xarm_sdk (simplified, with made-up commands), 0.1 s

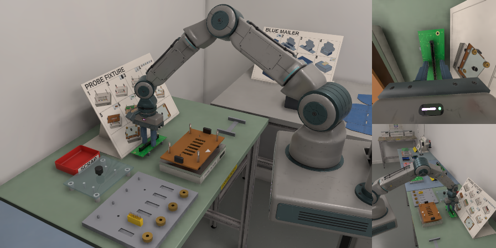R 631 -120 31, 0 1 -100, 96 -27 0, 30. Base. Camera 204 920 725, 23 -84 -48, -97 -26 0
arm.set_servo_cartesian([631.3, -120.5, 31.1, -179.7, -0.4, 74.6])
arm.set_gripper_position(231)
base.move(0.0, 0.0, 0.0)

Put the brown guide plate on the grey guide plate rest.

arm.set_servo_cartesian([631.4, -120.5, 36.9, -179.7, -0.5, 74.6])
